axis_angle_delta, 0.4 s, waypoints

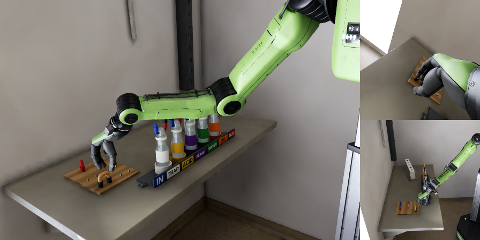R 547 -488 894, 1 0 -100, 51 -86 0, 26, tips 15 26 125, 24 67 125, 6 67 125, -10 40 66. Base. Camera 712 416 1344, -40 -86 -33, -90 44 -4

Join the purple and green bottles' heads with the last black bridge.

position: -0.1 -7.4 -2.3; rotation: 0.02 0.04 -1.00 6.0; gripper: 2.5; thumb: 0.0 0.0 0.0; index: 0.0 0.0 0.1; middle: 0.0 -0.1 0.0; ring: 0.0 0.0 0.0
